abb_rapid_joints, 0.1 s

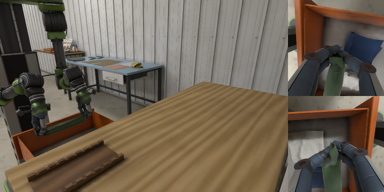R joints -28 -1 116 -18 -87 -160, 438 -73 844, -13 -11 -99, -99 -3 13, 0, tips 0 -13 145, 12 0 147, -12 2 147. L joints -14 -4 120 -15 -86 -166, 442 164 846, -15 9 -98, 99 9 -14, 0, tips 0 10 145, 12 0 147, -12 -3 147. Torso joints 598. Base. Camera 1297 -278 1279, -64 69 -34, 73 68 -1
T_ROB_R: MoveAbsJ [-28.4,-0.9,115.9,-18.3,-87.3,-159.7], vmax, fine, tool0;
T_ROB_R: g_MoveTo 0.0;
T_ROB_R: Set_thumb [0.0,-13.0,144.9];
T_ROB_R: Set_index [11.5,0.4,146.5];
T_ROB_R: Set_middle [-11.5,1.5,146.9];
T_ROB_L: MoveAbsJ [-14.5,-4.4,119.9,-14.7,-86.5,-165.8], vmax, fine, tool0;
T_ROB_L: g_MoveTo 0.0;
T_ROB_L: Set_thumb [0.0,10.4,144.9];
T_ROB_L: Set_index [11.5,-0.1,146.6];
T_ROB_L: Set_middle [-11.5,-2.8,147.0];
Set_torso [597.8];
Set_base [0.0,0.0,0.0];

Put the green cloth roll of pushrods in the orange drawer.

T_ROB_R: MoveAbsJ [-29.5,-2.1,113.8,-19.3,-86.2,-158.4], vmax, fine, tool0;
T_ROB_R: Set_thumb [0.0,16.8,127.4];
T_ROB_R: Set_index [11.5,-23.3,131.7];
T_ROB_R: Set_middle [-11.5,-23.8,131.8];
T_ROB_L: MoveAbsJ [-15.1,-5.9,118.0,-15.3,-84.9,-164.9], vmax, fine, tool0;
T_ROB_L: Set_thumb [0.0,-18.9,126.7];
T_ROB_L: Set_index [11.5,23.9,132.2];
T_ROB_L: Set_middle [-11.5,23.5,131.8];
Set_base [0.1,-0.1,0.0];
